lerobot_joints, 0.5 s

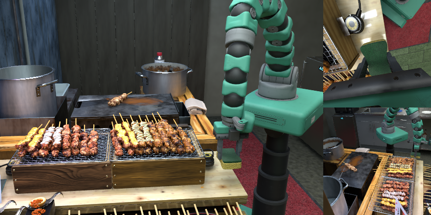R joints -99 13 10 28 -30 11 -21, 17 491 102, 0 0 -100, -71 -70 0, 52. Torso joints 364. Camera -431 1425 639, 59 -73 -34, -78 -63 1
{"j1.pos": -99.3, "j2.pos": 12.9, "j3.pos": 9.7, "j4.pos": 27.6, "j5.pos": -30.3, "j6.pos": 11.0, "j7.pos": -21.4, "grip.pos": 48, "t1.pos": 363.5}

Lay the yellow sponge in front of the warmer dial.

{"j1.pos": -99.3, "j2.pos": 12.9, "j3.pos": 9.6, "j4.pos": 27.6, "j5.pos": -30.3, "j6.pos": 10.9, "j7.pos": -21.5, "grip.pos": 46, "t1.pos": 363.5}
